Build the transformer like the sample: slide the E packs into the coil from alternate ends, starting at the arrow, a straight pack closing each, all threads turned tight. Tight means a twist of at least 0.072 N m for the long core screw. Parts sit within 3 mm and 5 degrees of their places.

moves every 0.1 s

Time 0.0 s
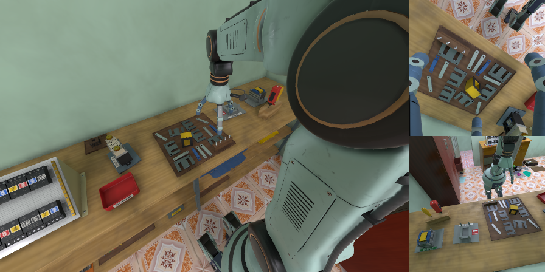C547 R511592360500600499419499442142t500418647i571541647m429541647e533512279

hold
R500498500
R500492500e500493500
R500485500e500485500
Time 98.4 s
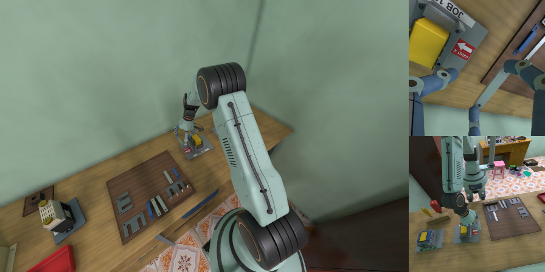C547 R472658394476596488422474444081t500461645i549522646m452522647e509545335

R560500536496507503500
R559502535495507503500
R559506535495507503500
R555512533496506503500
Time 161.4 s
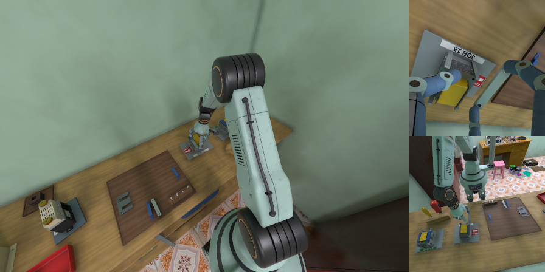C547 R493661391481598489416478450079t500466645i549523646m451523647e518540333

R534501560497504504500
R531506555498504503500
R526513547498504503500
R516524531
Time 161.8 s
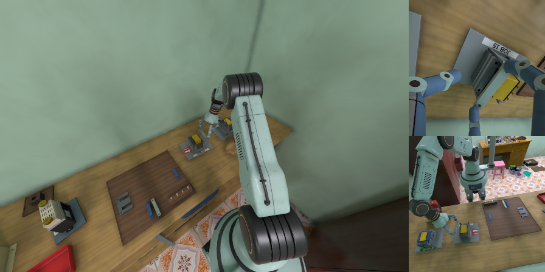C547 R505665413476596486415472456079t500466645i549522646m451523647e526556348

R508531516500501501500i485497499
R500524504
R496513499
R495507497
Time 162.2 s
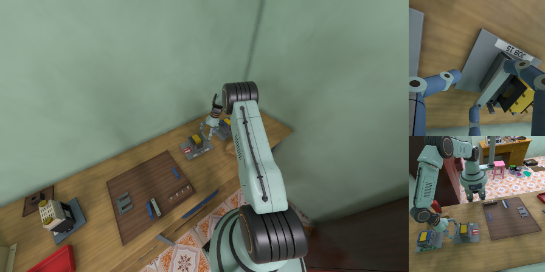C547 R505674415475596486415472456079t500466645i549522646m451523647e527565353

R495505497
R496502498
hold
hold
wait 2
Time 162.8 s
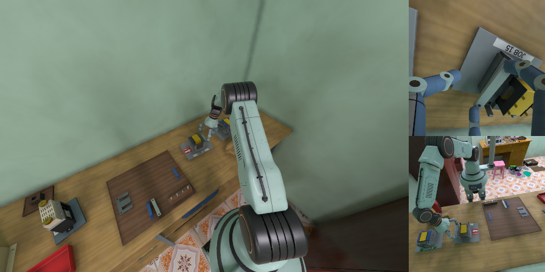C547 R504675414475596487415472456079t500466645i549522646m451523647e526565352

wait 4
R498499498
R496499497500500501500
R495499497
R496499498
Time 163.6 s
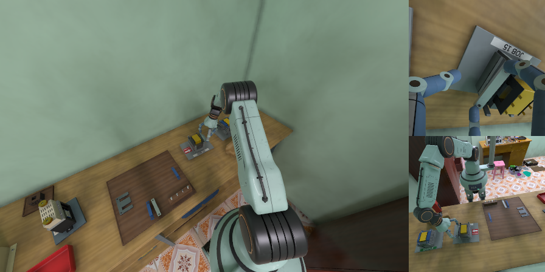C547 R503674413475596487415471456079t500466645i549522646m451523647e525564352

R499499498
R500500497
R499500497
R497500498500499500500
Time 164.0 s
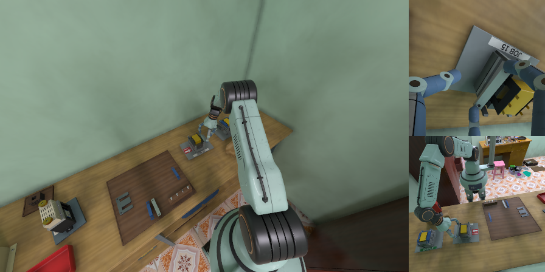C547 R502674412474596487415471456078t500466645i548522646m451522647e525563351

R495500499500497500500i485497499
R495500500500495500500
R495500499500495500500
R495500499500497500500
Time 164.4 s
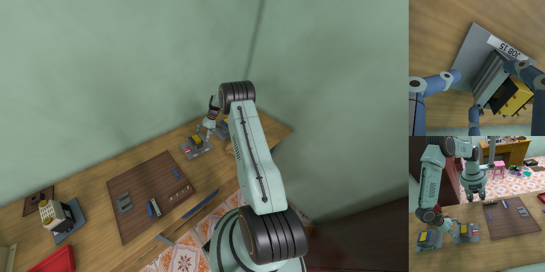C547 R500674412475596485417471452078t500466645i548522646m451522647e524564352

R497499499
R498499499i486496499m514496499
R499500500t500494501i490498500m510498500
R501500501t500484501i496505500m504505500
